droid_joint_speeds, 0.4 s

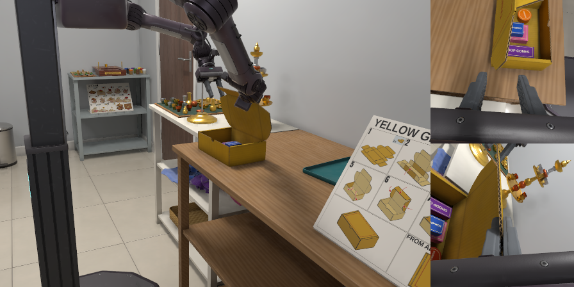R joints 49 55 -94 88 9 27 -8, 531 -100 230, 42 86 -27, 50 2 87, 2. L joints 55 40 -66 61 -66 16 15, 556 169 194, 2 -64 -77, -100 -4 0, 40. Torso joints 926. Base. Camera -169 -1249 456, 44 85 -28, 89 -45 2

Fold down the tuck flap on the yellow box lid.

[-0.21, -0.15, -0.09, -0.24, 0.64, 0.20, -0.46, 1.00, 0.00, 0.01, 0.00, 0.01, 0.00, 0.00, 0.01, 0.64, -0.003, 0.000, 0.000, 0.000]
